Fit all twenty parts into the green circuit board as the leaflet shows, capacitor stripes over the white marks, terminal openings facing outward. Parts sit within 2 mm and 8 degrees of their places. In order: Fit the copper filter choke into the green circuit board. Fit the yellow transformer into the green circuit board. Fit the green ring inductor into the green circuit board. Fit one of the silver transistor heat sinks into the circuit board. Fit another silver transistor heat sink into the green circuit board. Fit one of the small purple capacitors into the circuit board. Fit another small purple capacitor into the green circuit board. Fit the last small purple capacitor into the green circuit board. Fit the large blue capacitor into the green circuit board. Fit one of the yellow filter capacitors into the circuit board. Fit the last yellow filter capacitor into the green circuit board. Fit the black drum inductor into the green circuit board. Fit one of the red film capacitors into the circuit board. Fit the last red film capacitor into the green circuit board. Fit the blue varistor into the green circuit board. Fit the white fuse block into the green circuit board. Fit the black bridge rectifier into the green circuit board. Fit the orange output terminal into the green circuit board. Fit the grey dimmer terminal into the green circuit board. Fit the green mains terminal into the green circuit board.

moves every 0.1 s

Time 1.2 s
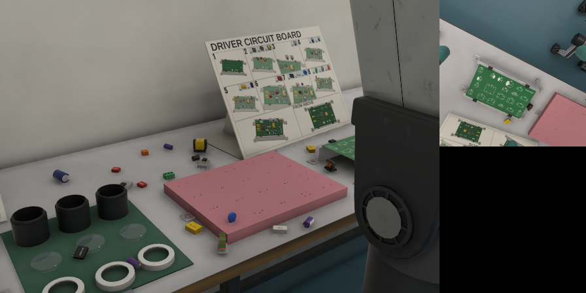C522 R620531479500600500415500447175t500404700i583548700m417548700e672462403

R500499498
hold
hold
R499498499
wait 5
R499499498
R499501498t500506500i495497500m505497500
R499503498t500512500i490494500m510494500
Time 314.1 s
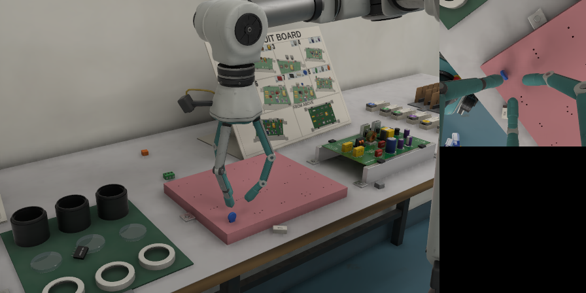C522 R506597430501600499546500589030t500479700i519511700m482511700e577514481

R494507494
R498503497
hold
hold
hold
R501505499500499500500
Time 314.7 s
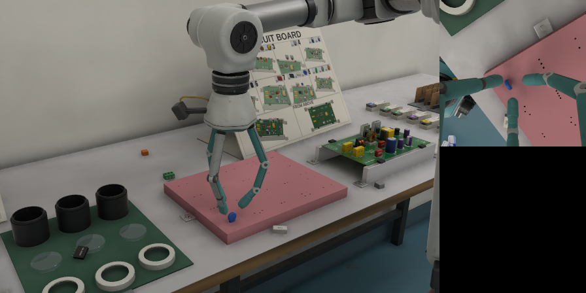C522 R504599429500600500544500590030t500479700i519511700m482511700e574516481

R501510498
R500513498
R500512498500499500500t500504500i497498500m503498500
Rt500506500i495497500m504497500
R500503499t500506500m504497500
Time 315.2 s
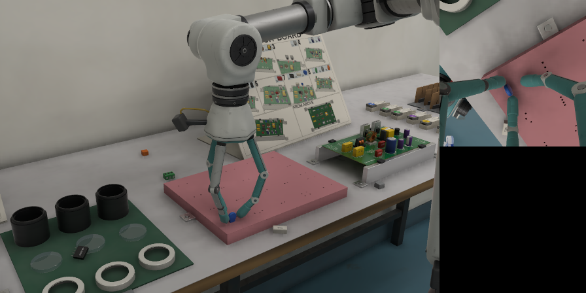C522 R504604429500600500543500590021t500484700i515509700m485508700e574518481

Rt500504500i495497500m504498500
Rt500504498i495497498m505497498
hold
Rt500505498i496498498m505496498
Ri498499500
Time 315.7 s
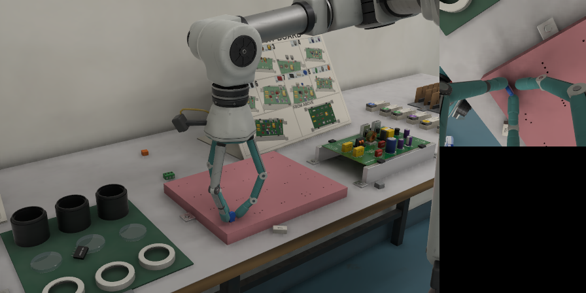C522 R504604429500600500543500590013t500486699i509505698m487508699e574518481

Rt500504500
Rm504495499
hold
hold
hold
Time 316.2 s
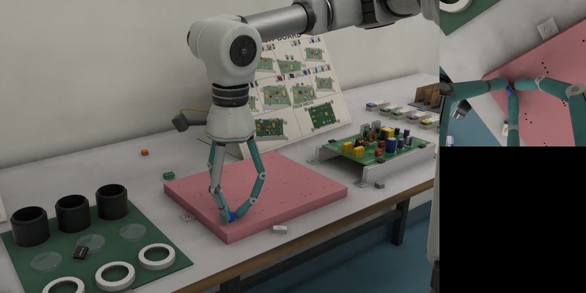C522 R504604429500600500543500590013t500486700i508505698m487508699e574518481

R501494499
R502489500
R506487505
R513489512
R525490526501500500500e543486502
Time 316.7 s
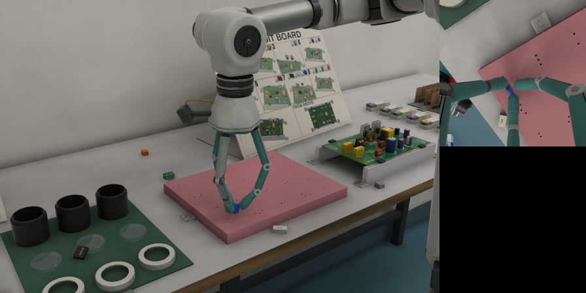C522 R506600432500600500543500590013t500486700i508505698m487508700e577516481

R536491539
R545491549501500500500
R550491553
R551490555501500501500
R551490555m503494499
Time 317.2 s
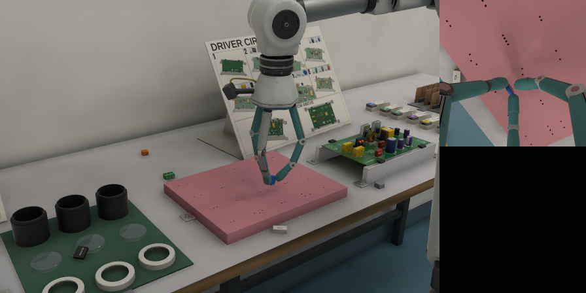C522 R524597452499600500543500590013t500486700i508505698m487508700e607509479

R551490555502500500500
R551490555502500500500
R551490554
R551490554502500500500t500503499i501501500m503496498
R551490555i502501500m503497498e544491471
